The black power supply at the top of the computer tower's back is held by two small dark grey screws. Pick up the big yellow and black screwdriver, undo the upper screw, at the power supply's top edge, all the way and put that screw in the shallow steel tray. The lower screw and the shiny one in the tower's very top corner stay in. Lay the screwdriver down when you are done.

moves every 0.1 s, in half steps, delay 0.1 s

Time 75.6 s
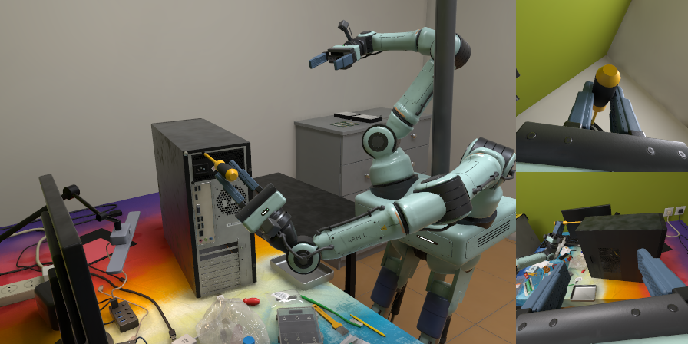C517 R552515596426526438436498577094e642508575 L482556455435428523575442532026e591574450

L498500508521502450500e566428464
L497500510523502446500e561424473
L498500508524502445500e558420482
L498498508525502443500e553414493
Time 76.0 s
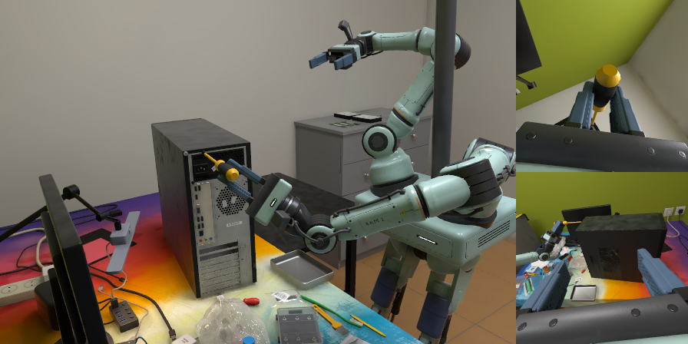C517 R552515596426526438436498577094e642508575 L482556455417446515556421524026e601563444

L500498509524502445500e546412503
L500498509523502446500
L498498508524504449500
L498500508522504453500
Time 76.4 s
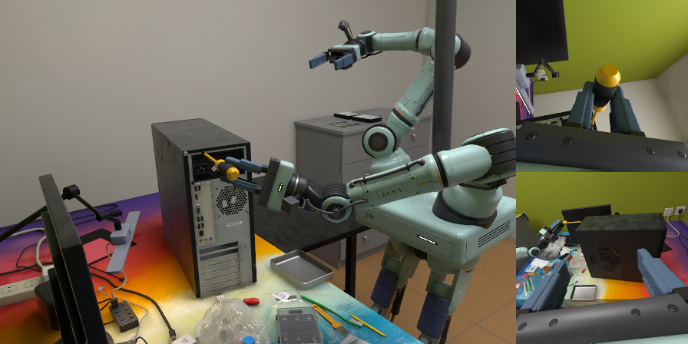C517 R552515596426526438436498577094e642508575 L482556455404472509529405513026e609550443

L498500508518502464500
L500500509511502479500
hold
L500500509502502496500
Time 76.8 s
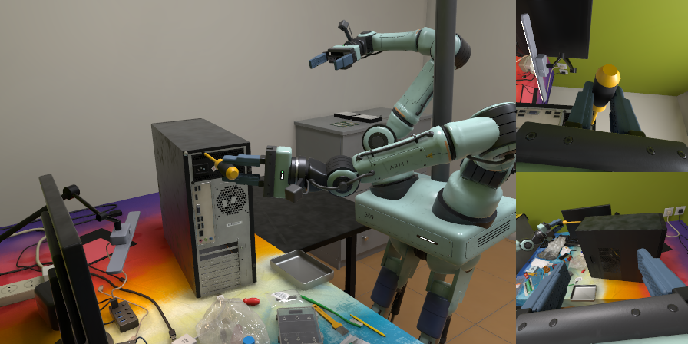C517 R552515596426526438436498577094e642508575 L482556455401493508508400503026e612540446

hold
hold
hold
L500500509502502496500
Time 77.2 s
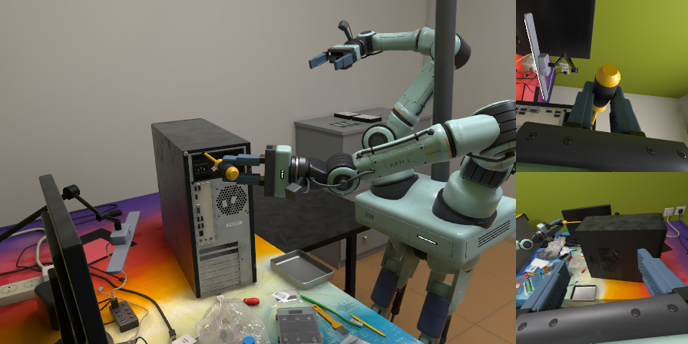C517 R552515596426526438436498577094e642508575 L482556455401494508506400503026e612539446

L499498511507502486500
L499498511512502472500
L501496512518502460500
L500496513521500455500
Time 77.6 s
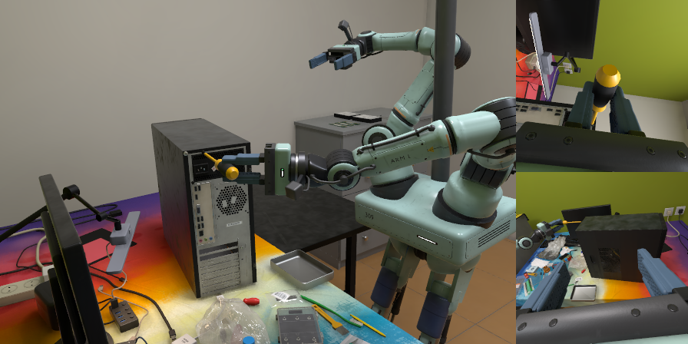C517 R552515596426526438436498577094e642508575 L482556455400500508500400500026e613537447

L498498513524500449500
L498498513524502447500
L498500513527502447500
L498500513527502447500
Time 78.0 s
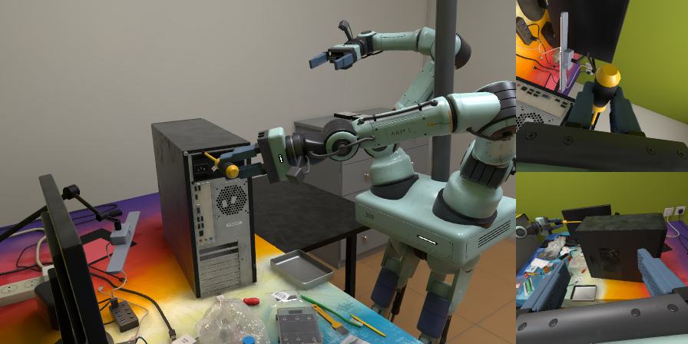C517 R552515596426526438436498577094e642508575 L482555455404526509473404490026e612531451

L500500513527500447500
L498500513526500448500
L498500513524500452500
L497500510522500457500
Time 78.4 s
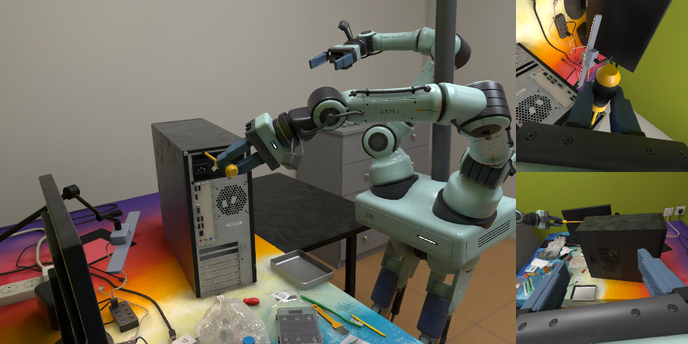C517 R552515596426526438436498577094e642508575 L482556455416552514446419478026e605532456

L498498513515500470500
hold
hold
L499500511503502499500
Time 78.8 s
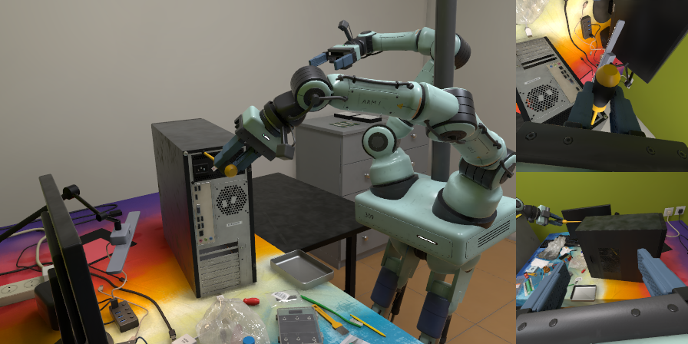C517 R552515596426526438436498577094e642508575 L482556455428566519431433471026e595535462

hold
hold
hold
L501502503
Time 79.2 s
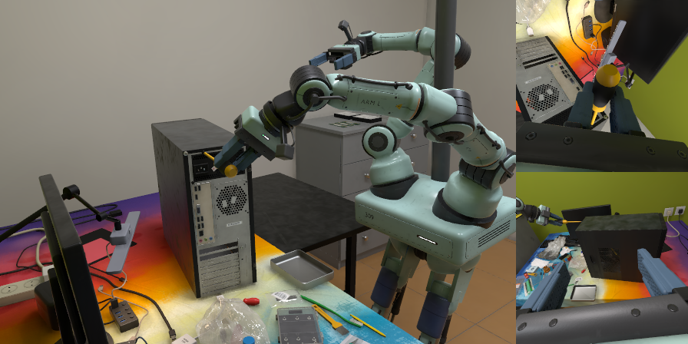C517 R552515596426526438436498577094e642508575 L481556455428566520431434471026e594535462

L503504495501500503500
L505504494495500515500
L507502495486498531500
L509498500478498547500
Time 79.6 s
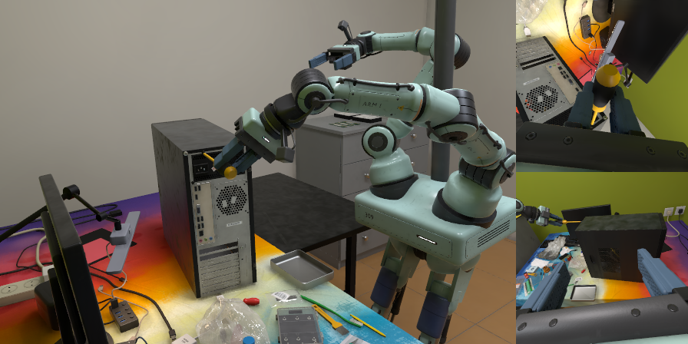C517 R551515596426526438436498577094e642508575 L481556454425564519434431471026e595535461

L507496504474498556500
L504496505471498562500
L502496501469498565500
L502496501470500568500
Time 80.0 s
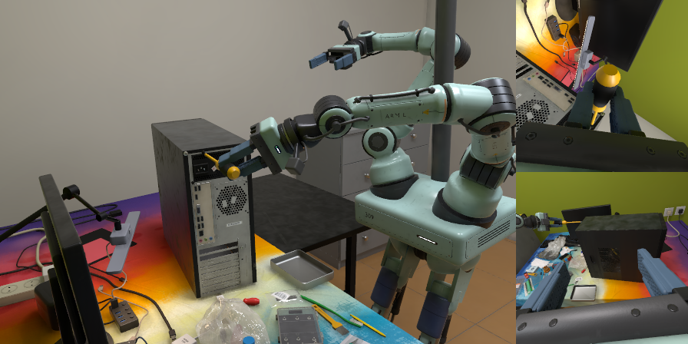C517 R552515596426526438436498577094e642508575 L482556455409539510459410482026e609530454

L503496499468500571500
L502496501467500573500e498548468
L502496501466500572500
L500498500466500572500
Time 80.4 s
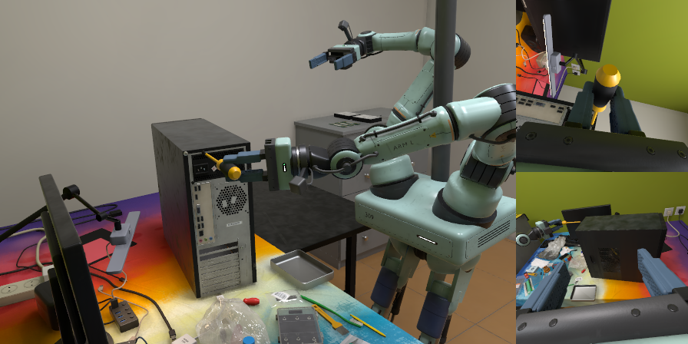C517 R552515596426526438436498577094e642508575 L483556455400502506498400499026e613533450

L498496499466500572500
L498498499467500573500
L498498499468502571500
L499498502470502568500
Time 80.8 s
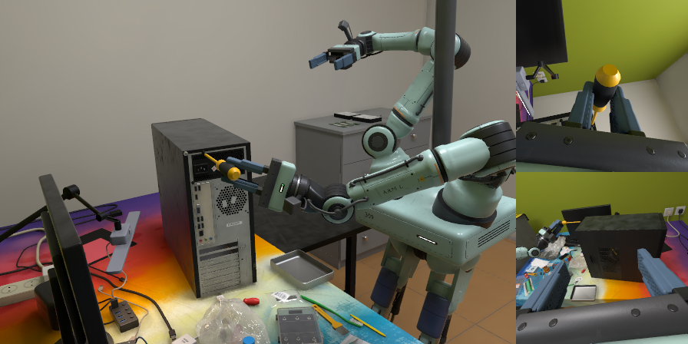C517 R552515596426526438436498577094e642508575 L482556454408463510538409517026e608548444

L499498502470502563500
L499498502472502560500
L496498503475502554500
L495500509483502538500
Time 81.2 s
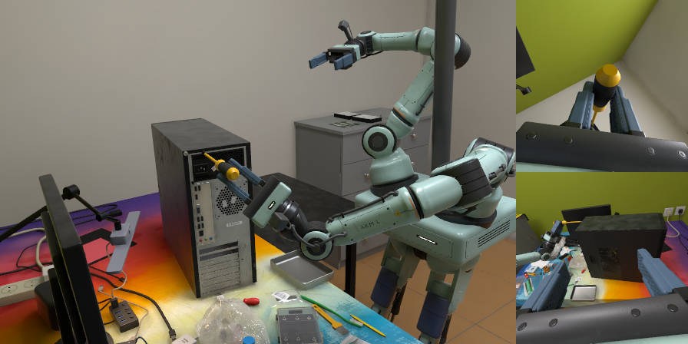C517 R552515596426526438436498577094e642508575 L482555454427435519568433530026e597565446

L497500514
L501502512502500496500
L500502509512500477500e537468472
L499500511517502462500e556444461
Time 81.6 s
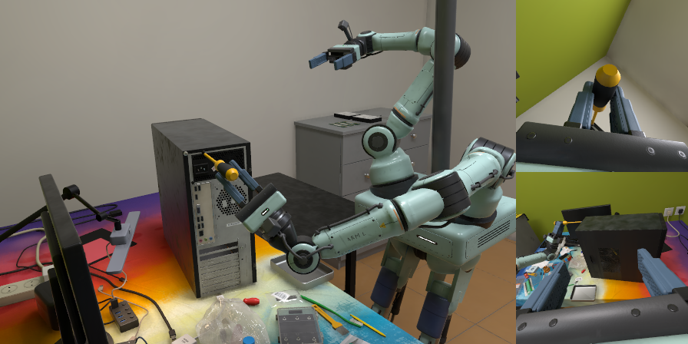C517 R552515596426526438436498577094e642508575 L482556455434428522575442532026e590573451

L497498510520502452500e564432463
L497498510522502448500e562420471
L497498510523504446500e559416481
L497498510524504445500
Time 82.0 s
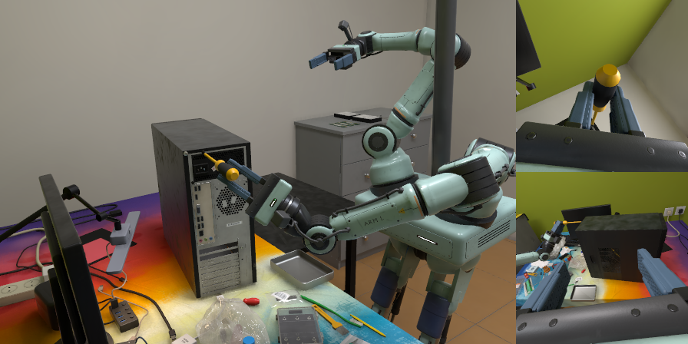C517 R552515596426526438436498577094e642508575 L482556455418445514557422525026e599564445

L497498510525504443500
L497498510527502442500
L499498511528502440500
L499498511529502438500
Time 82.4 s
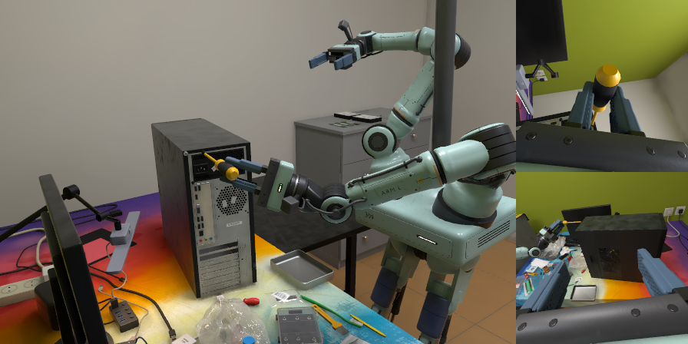C517 R552515596426526438436498577094e642508575 L482556455404472509529405513026e607549444

L499498511529502438500
L499500511529502438500
L499500511530502441500
L499500511530502441500
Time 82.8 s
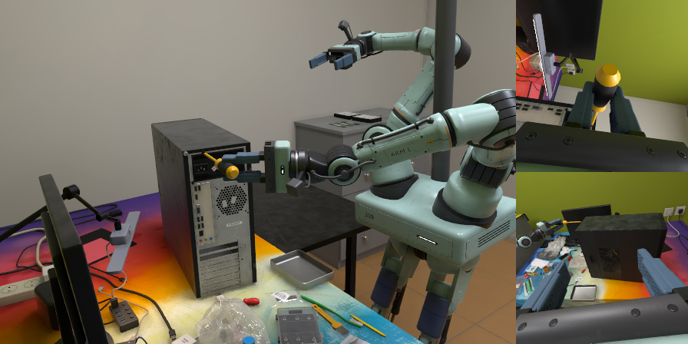C517 R552515596426526438436498577094e642508575 L482556455400505507495400499026e612535449

L499500511530502441500
L499500511529500443500
L501500512528500445500
L501500512527500447500
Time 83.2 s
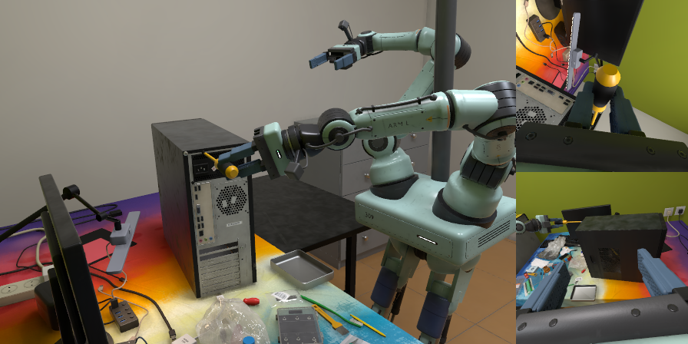C517 R552515596426526438436498577094e642508575 L482556455407536510463408485026e611531452

L499498511526500448500
L499498511524502452500
L497500510523502455500
L499500511516502468500
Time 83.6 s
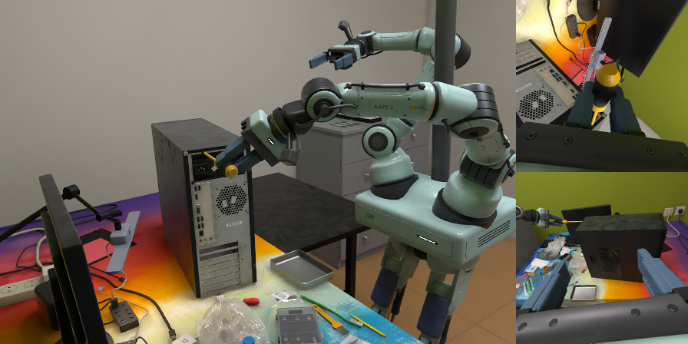C517 R552515596426526438436498577094e642508575 L482556455421559516439425474026e603532457

hold
hold
hold
hold
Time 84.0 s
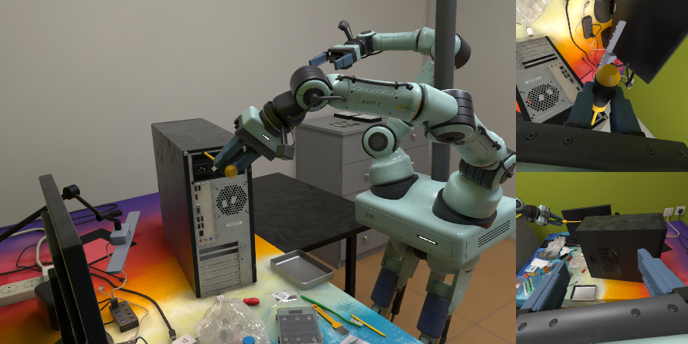C517 R552515596426526438436498577094e642508575 L482556455428566519431434471026e594535462

hold
L501502503
L503504495499500502500
L504504493495500515500
L507502495486498531500
L507498499478498547500
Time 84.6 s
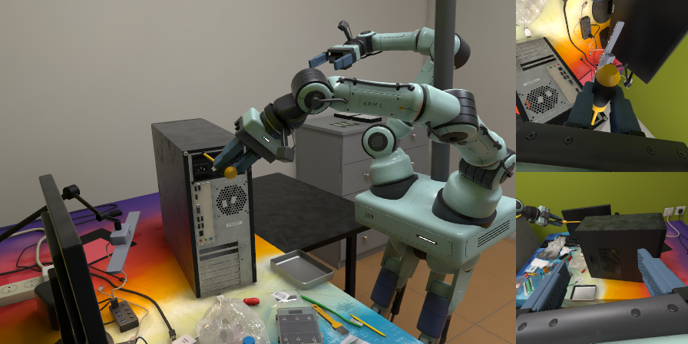C517 R551515596426526438436498577094e642508575 L481556454425564518434431471026e596535460

L508496502474498556500
L504496505471500562500
L503496504469500565500
L502496501470500568500
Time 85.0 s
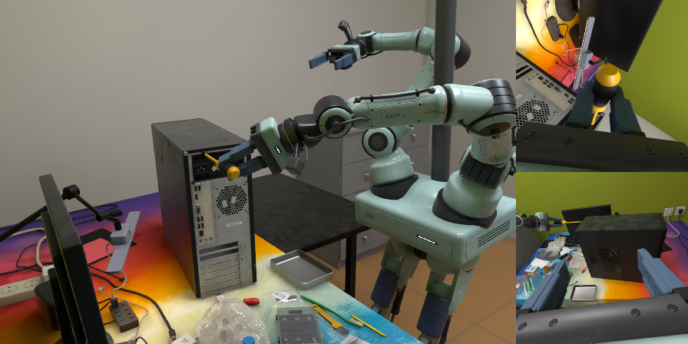C517 R552515596426526438436498577094e642508575 L482556454409539510459410482026e609531453

L502496501468500571500
L500496500467500573500e497540476
L500496500466500572500
L499498497467500573500
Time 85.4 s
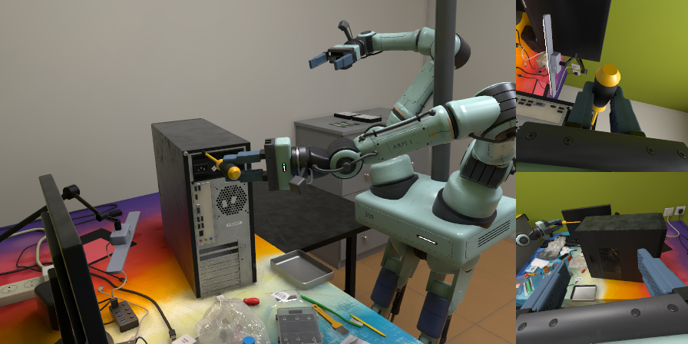C517 R552515596426526438436498577094e642508575 L482556455400502507498400500026e613532450

L501496498467500573500
L500498500468500571500
L500498500469500570500
L499498502470502568500
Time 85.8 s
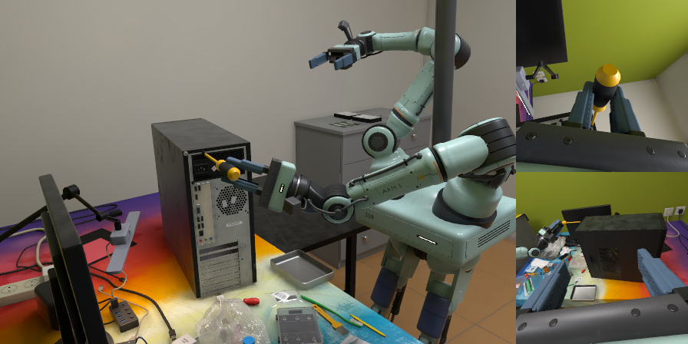C517 R552515596426526438436498577094e642508575 L482556454407463510538409517026e607547445

L499498502471502566500
L499498502471502562500
L496498503475502554500
L496500507483500538500
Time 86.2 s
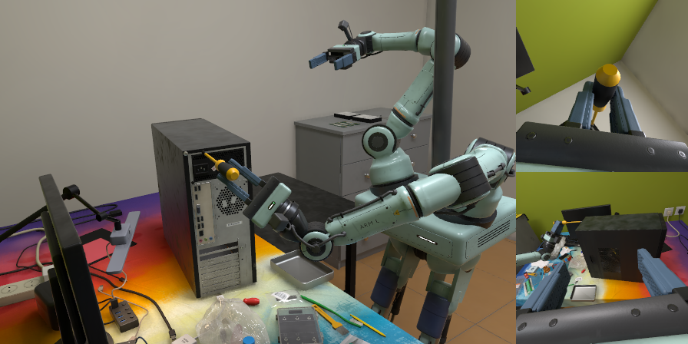C517 R552515596426526438436498577094e642508575 L482555454427434519568433529026e596565447

L497500514
L499502511503500495500e509498491
L500500509510500476500
L498500508517502462500
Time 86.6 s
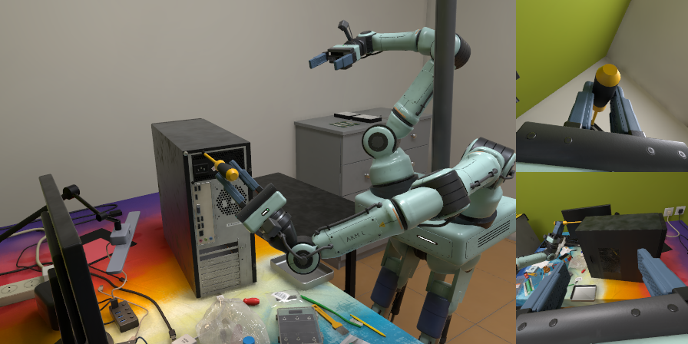C517 R552515596426526438436498577094e642508575 L482556455434428521574441532026e590573452

L498498508519502454500
L498500508524502449500
L498498508523502446500
L498498508526502444500
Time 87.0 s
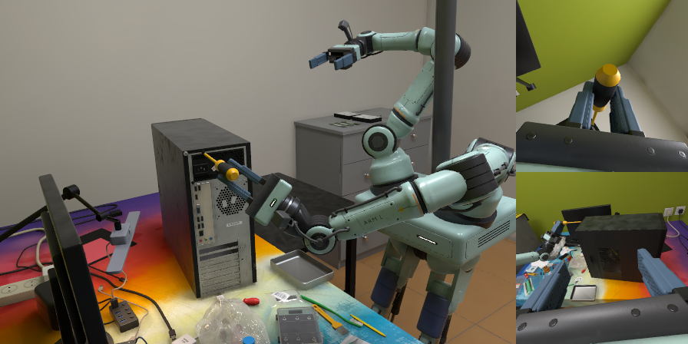C517 R552515596426526438436498577094e642508575 L482556455418445514557422525026e599563446

L498498508525504443500
L498498508527504442500
L498498508528502440500
L500498509528502440500
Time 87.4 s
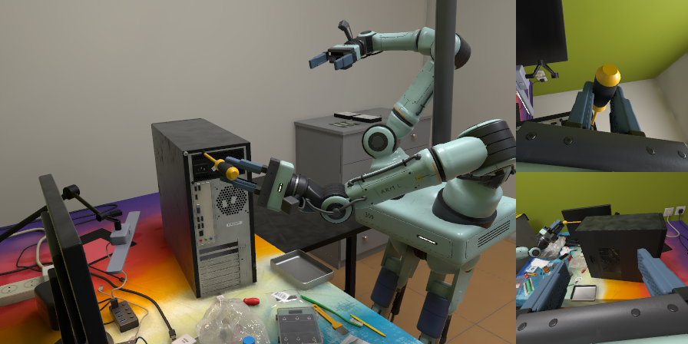C517 R552515596426526438436498577094e642508575 L482556455406468510533407515026e607548445

L500498509529502438500
L500500509529502438500
L500500509529502438500
L500500509528502440500
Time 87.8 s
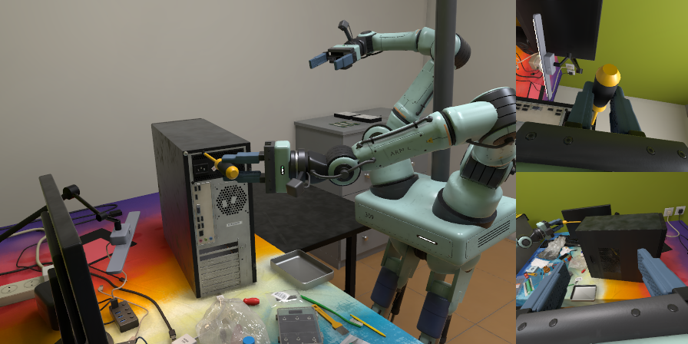C517 R552515596426526438436498577094e642508575 L482556455400505507495400499026e612534449

L500500509529500443500
L500500509529500443500
L502500510528500445500e463496524
L501500512527502447500
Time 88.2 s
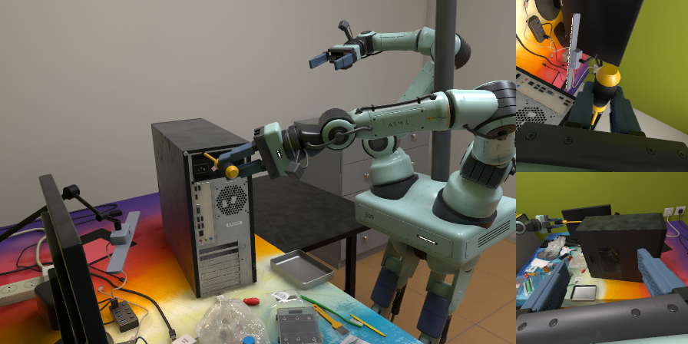C517 R552515596426526438436498577094e642508575 L482556455407535510463408485026e612531452

L502500510525502450500
L500500509524502452500
L498498508523500455500
L500498509516500468500
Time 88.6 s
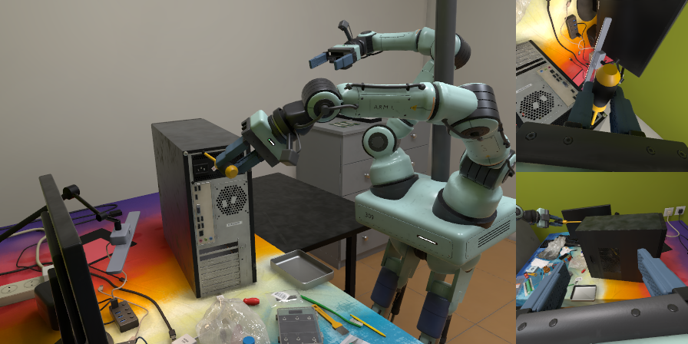C517 R552515596426526438436498577094e642508575 L482556455421559516439425474026e603532457

hold
L502500510
L502500510504502497500
hold
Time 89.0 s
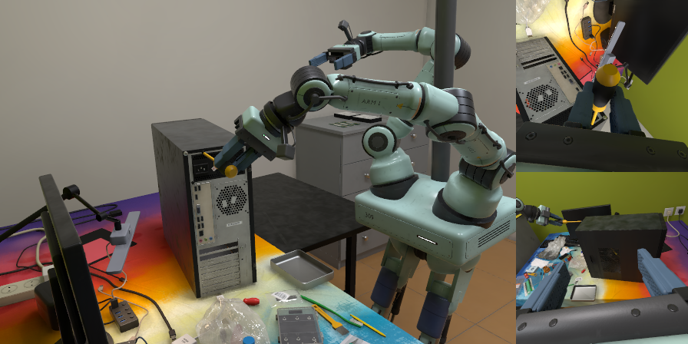C517 R552515596426526438436498577094e642508575 L482556455427566518432433470026e595535462

hold
hold
L504500502
L505502496499502502500
L505502494492502516500
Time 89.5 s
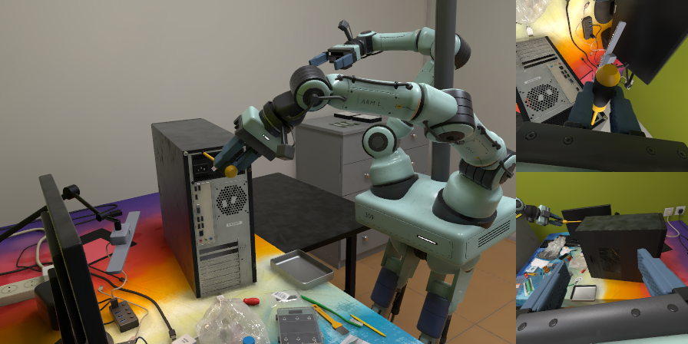C517 R552515596426526438436498577094e642508575 L481556455428566519431434470026e594535462

L505502494485500533500
L505498498478500547500
L508498502475498557500
L505496503471498562500
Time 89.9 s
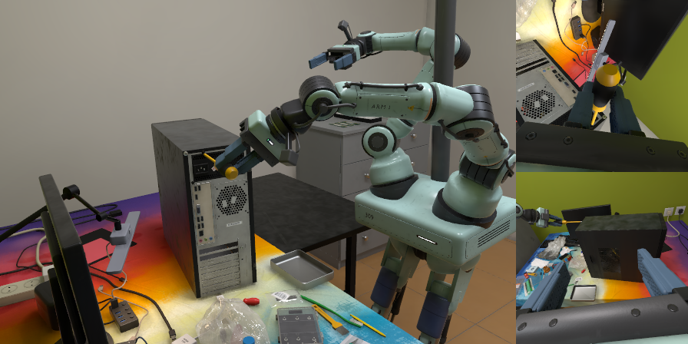C517 R552515596426526438436498577094e642508575 L482556454419557515441423474026e603533456

L503496504469498565500
L501496503468500567500
L502498501469500570500
L500496500468500571500
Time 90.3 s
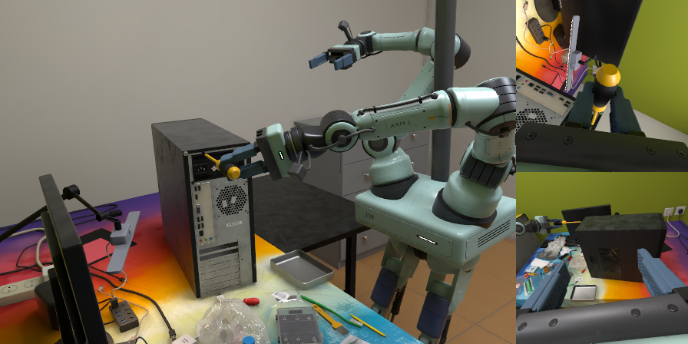C517 R552515596426526438436498577094e642508575 L482556455404526508473404488026e613530452

L500496500467500573500
L500496500467500573500
L501498498467500573500
L500498500467500573500e451614473
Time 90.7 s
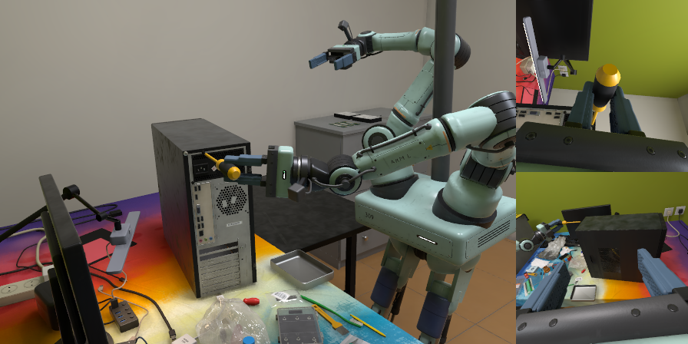C517 R552515596426526438436498577094e642508575 L482556455401487507513401506026e611538448

L500498500466502570500
L499498502468502567500
L500498500469502565500
L497498501474502561500
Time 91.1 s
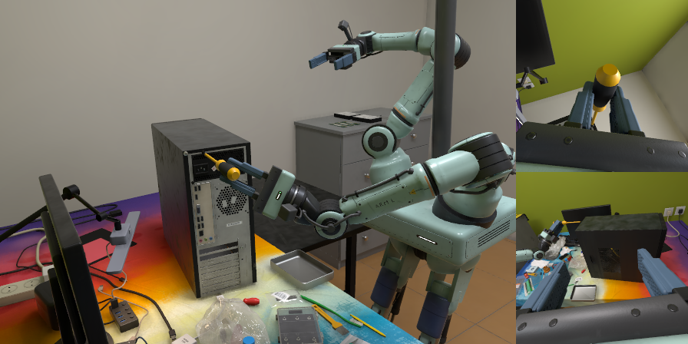C517 R552515596426526438436498577094e642508575 L482555454414451513551417523026e602556445

L496498503476502555500
L495500509483502538500
L497502514492500521500
L498502513502500496500
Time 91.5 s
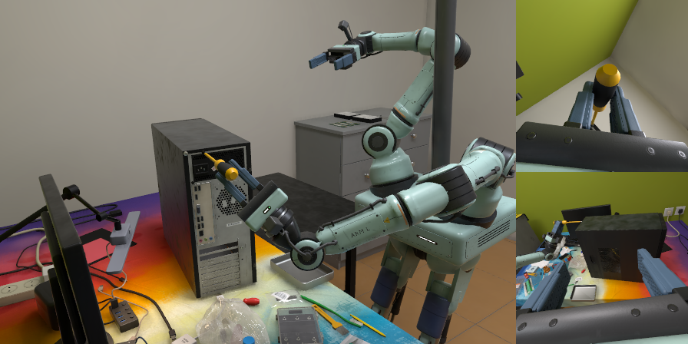C517 R552515596426526438436498577094e642508575 L482555455434429522574441532026e590571451

L499502511512500477500
L499500511517500462500
L499500511520502452500
L497498510522502448500e562420471
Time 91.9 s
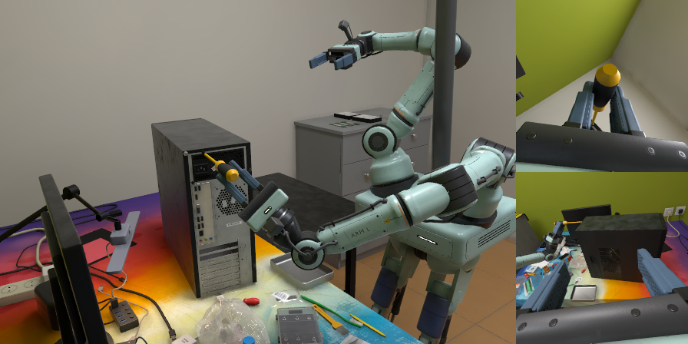C517 R552515596426526438436498577094e642508575 L482556455431430520572438531026e593568449

L497498510523504446500
L497498510524504445500
L497498510525504443500
L497498510525502441500
